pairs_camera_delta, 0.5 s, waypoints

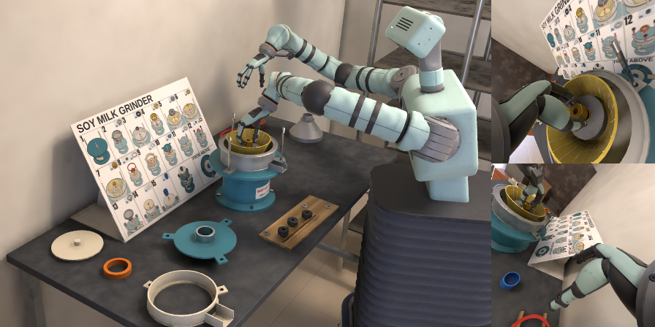R 22 -278 2046, -18 91 36, -77 9 -63, 80, tips 13 -8 104, 18 84 106, 3 87 105. L 8 -71 1813, -5 89 46, 86 -20 46, 23, tips 13 -20 105, 20 -56 106, 6 -57 106. Base. Camera 978, 5 -89 -46

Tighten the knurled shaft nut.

R: position x=+0 y=+0 z=-1 rotation rx=+0.1 ry=+0.0 rz=+0.0 grip=+1 thumb thumb_x=+0 thumb_y=+0 thumb_z=+0 index index_x=+0 index_y=+2 index_z=-1 middle middle_x=+0 middle_y=+0 middle_z=+0 | L: position x=+1 y=+0 z=+0 rotation rx=-2.8 ry=+51.5 rz=+26.4 grip=-18 thumb thumb_x=+2 thumb_y=-19 thumb_z=-5 index index_x=-1 index_y=+7 index_z=-2 middle middle_x=-1 middle_y=+9 middle_z=-3 | base forward=+0 left=+0 turn_left=+0.0
